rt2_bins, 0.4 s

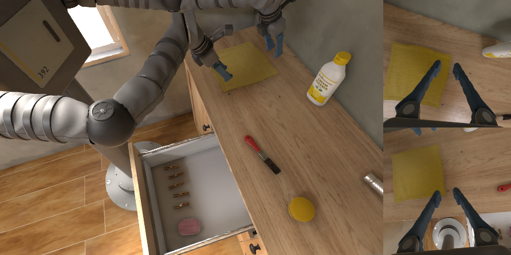R 582 200 363, 43 27 -86, 53 -85 0, 34. L 754 351 360, 29 21 -93, 59 -81 1, 34. Camera 643 -361 902, -20 49 -85, 97 22 -10

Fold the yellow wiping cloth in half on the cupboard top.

0 131 142 84 128 128 128 186 142 129 84 127 128 125 191
